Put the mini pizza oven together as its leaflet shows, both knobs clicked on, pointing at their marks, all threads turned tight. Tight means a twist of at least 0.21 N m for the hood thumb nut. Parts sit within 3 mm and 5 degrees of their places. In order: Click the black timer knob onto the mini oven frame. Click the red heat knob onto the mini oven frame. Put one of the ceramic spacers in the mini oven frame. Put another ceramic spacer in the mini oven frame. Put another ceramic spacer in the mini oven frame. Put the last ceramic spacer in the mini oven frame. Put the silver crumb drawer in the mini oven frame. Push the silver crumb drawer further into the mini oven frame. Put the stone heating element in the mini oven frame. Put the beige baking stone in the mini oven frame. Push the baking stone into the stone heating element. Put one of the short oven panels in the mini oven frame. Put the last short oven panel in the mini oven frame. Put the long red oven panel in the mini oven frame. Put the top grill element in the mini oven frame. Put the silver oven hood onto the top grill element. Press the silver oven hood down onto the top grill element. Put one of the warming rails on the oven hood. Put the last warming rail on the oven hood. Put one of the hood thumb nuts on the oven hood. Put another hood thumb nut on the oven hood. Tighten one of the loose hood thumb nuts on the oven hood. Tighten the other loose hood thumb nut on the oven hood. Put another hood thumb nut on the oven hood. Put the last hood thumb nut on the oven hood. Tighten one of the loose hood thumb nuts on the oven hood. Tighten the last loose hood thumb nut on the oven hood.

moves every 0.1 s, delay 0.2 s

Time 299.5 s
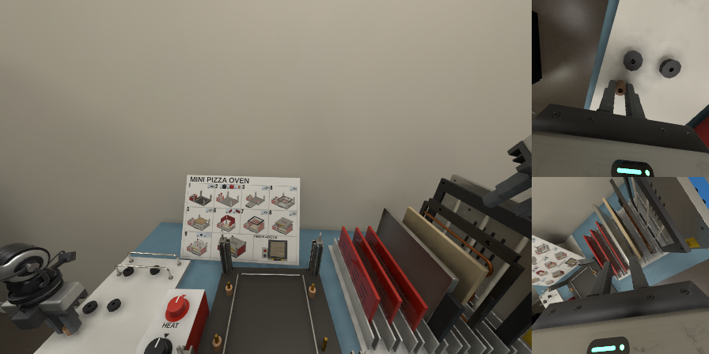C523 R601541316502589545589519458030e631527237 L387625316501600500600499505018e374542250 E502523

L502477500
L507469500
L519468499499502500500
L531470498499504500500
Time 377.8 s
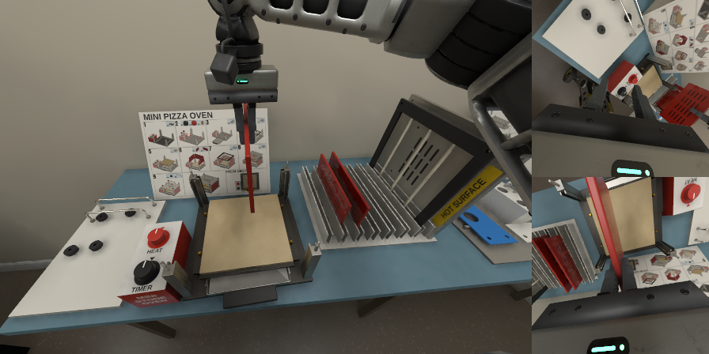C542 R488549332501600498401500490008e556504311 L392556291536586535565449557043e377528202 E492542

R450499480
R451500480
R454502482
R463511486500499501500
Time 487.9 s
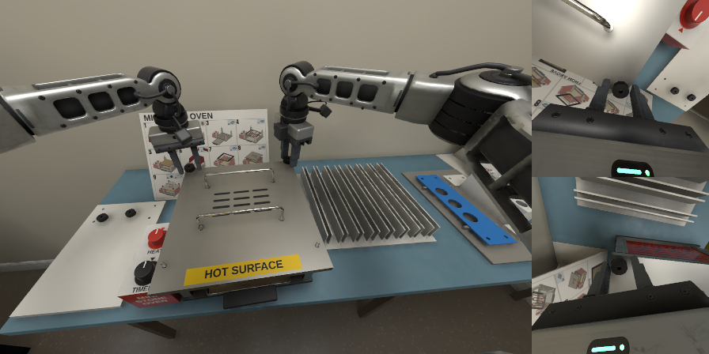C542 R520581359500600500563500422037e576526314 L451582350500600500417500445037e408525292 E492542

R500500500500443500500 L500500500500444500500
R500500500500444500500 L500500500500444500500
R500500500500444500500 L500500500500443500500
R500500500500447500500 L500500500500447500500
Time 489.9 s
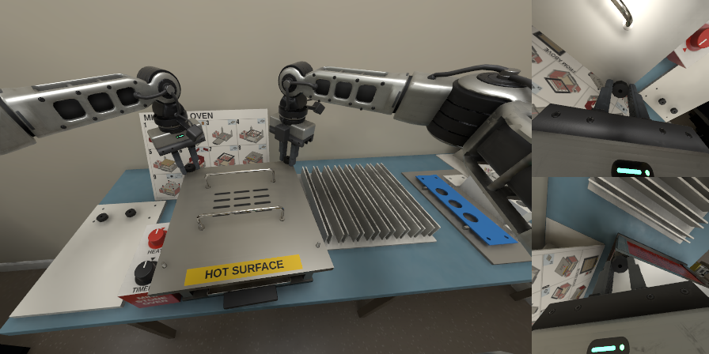C542 R519581359499600500552500415025e576525314 L451581350500600500410500457027e408526292 E492542

R504500499500558499500 L501500500500557501500
R504500499500558499500 L501500500500557501500
R504500499499558499500 L501500500500556501500
R504500498499558500500 L501500500500557500500
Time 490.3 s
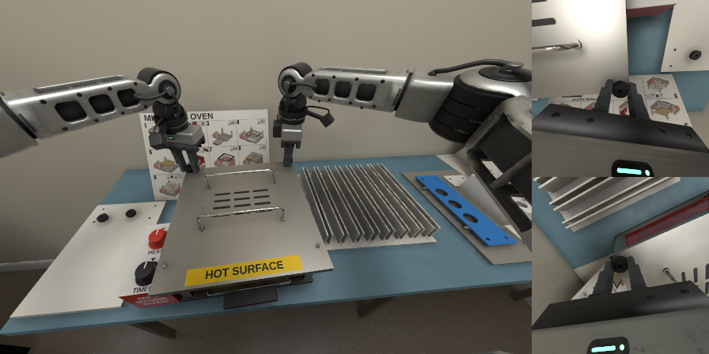C542 R519581359500600500461500408025e576524314 L451582350500600500413500549027e408527292 E492542

R504500498499558500500 L501500500500557500500
R504500497499558499500 L501500500500557500500
R504500497499558499500 L501500500500557500500
R503500497499557499500e499494499 L501500499501557500500
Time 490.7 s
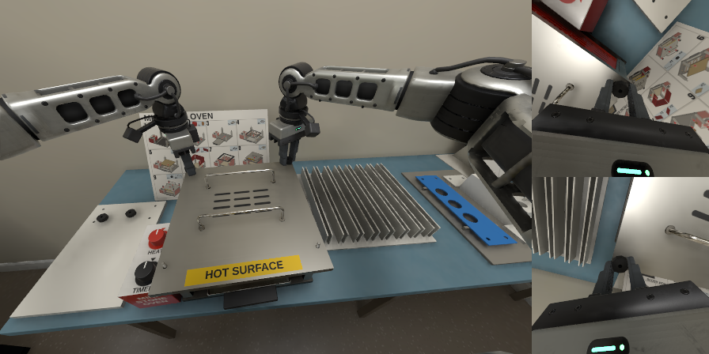C542 R519581360499600501409500459025e576523314 L451582350500600500468501595027e408528292 E492542

R503500497499557500500 L501500499501557500500e500500501
R502500497499558500500 L501500499500557500500
R502500497499558500500 L502500499500557500500
R502500497499558500500 L502500499500557501500
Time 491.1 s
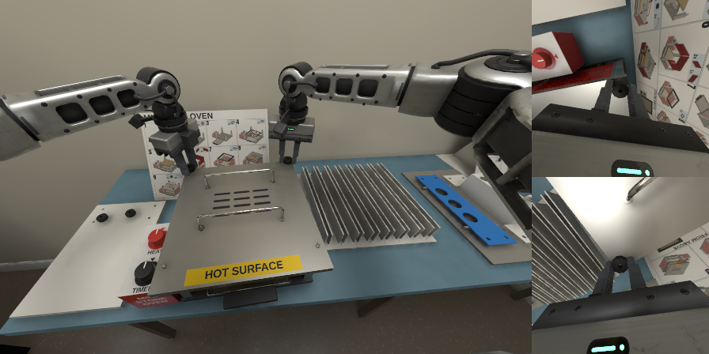C542 R520582360500600501409500541025e576521314 L450582350500600500550500587027e408529291 E492542

R501500497499558501500 L501500499500557500500
R501501497499558501500 L501500499500557500500
R500501498499557501500 L501500499500557500500
R500501498499553500500 L501500499500553500500
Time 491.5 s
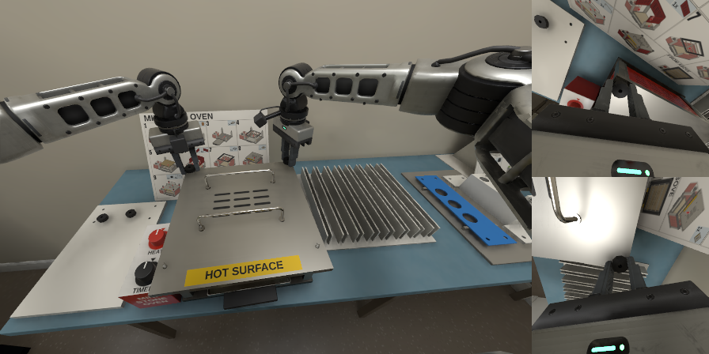C542 R520582359500600501470499595025e575520314 L450582351500600500598500520027e408529292 E492542

R500500498500534500500 L501500499500533501500
R500500499500513500500 L501500499500512500500
Re499497499
Le501498501
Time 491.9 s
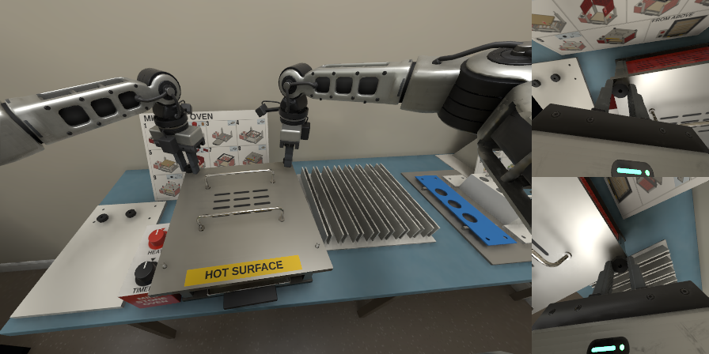C542 R520582359500600500521500598025e575519314 L451582351500600500595500470027e408530292 E492542

hold
hold
R500500499499500500512 L501499499500500500510
R500501499499496500500 L501498499500496500500
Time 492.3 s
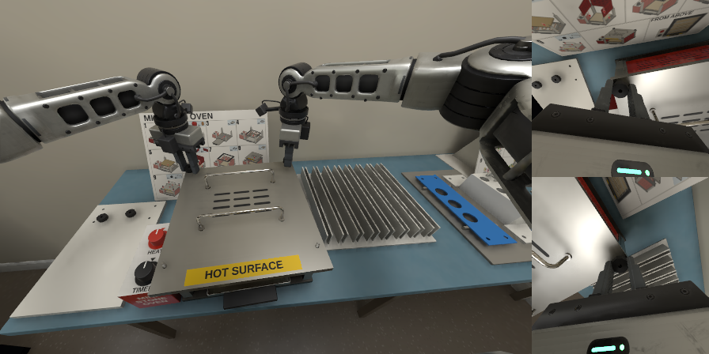C542 R520581359500600500521500598025e575518313 L451582351500600500595500470027e408529292 E492542

R500500499500476500500 L500498499500476500500
R500500500500455501500 L499499500500455500500
R500500501500445501500 L499500500500445500500
R501500501500444500500 L500500500500443500500
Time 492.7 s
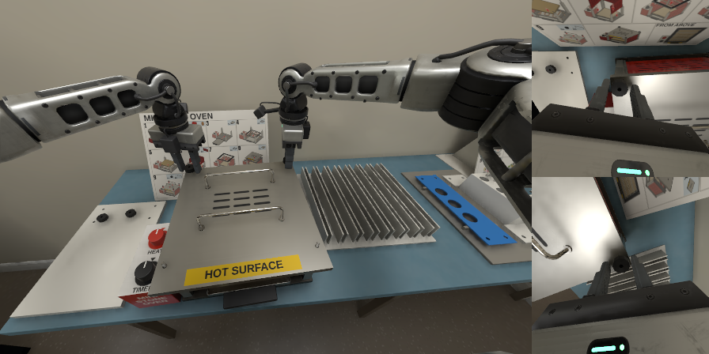C542 R520582359500600500487500599037e575519314 L451582350500600500600500503037e408529292 E492542

R500500500500443500500 L500500500500443500500
R500500500500443500500 L500500500500444499500e501497501
R500500500500443500500 L500500500500444499500
R501500500500444500500 L500500500500443500500
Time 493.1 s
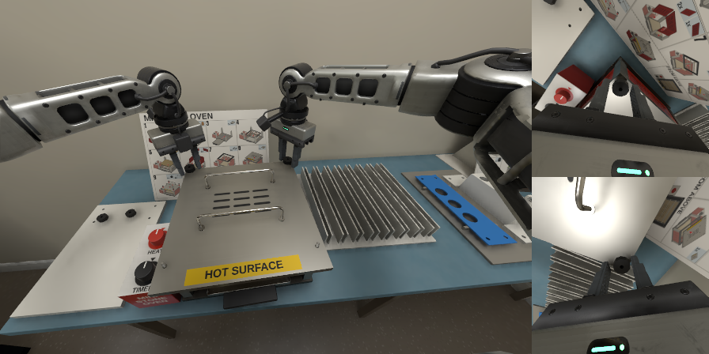C542 R520581359500600500417500556037e576521314 L451581350500600500564500577037e408528292 E492542

R500500500500444500500e500500500 L500500500500443500500
R500500500500443500500 L500500500500443500500
R500500500500443500500 L500500500500443500500
R500500500500443501500 L500500500500443500500
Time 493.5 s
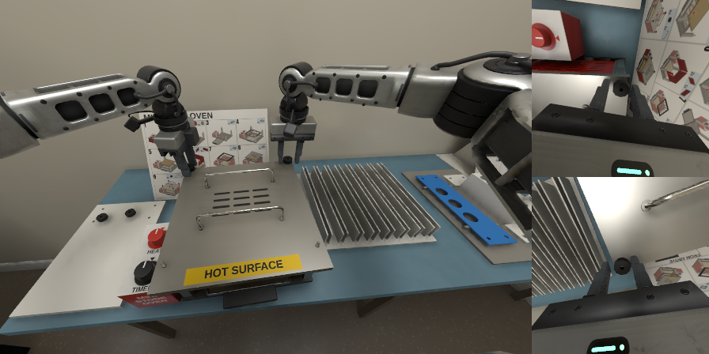C542 R520581359500600500403500476037e576522314 L451581350500600500485500599037e408527292 E492542

R500500500500443501500 L500500500501443500500
R500500500500443500500 L500500500501444500500e500495500
R500500500500443500500 L500500500500444500500
R500500500500444500500 L500500500500443500500
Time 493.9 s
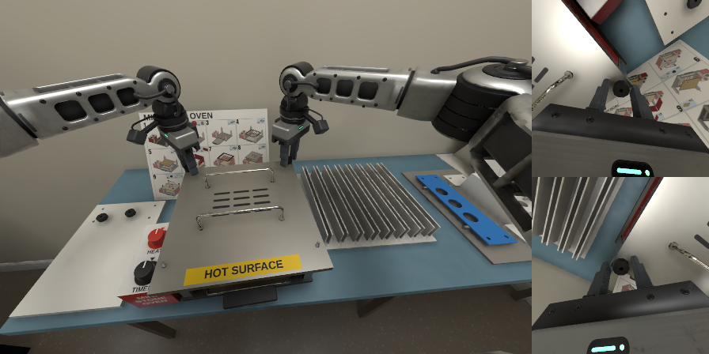C542 R520581359500600500454500411037e576524314 L451581350500600500416500555037e408526292 E492542

R500500500500444500500 L500500500500443499500
R500500500500443500500 L500500500500443499500
R500500500500443500500 L500500500500443500500
R500500500500443500500e500500500 L500500500500443500500
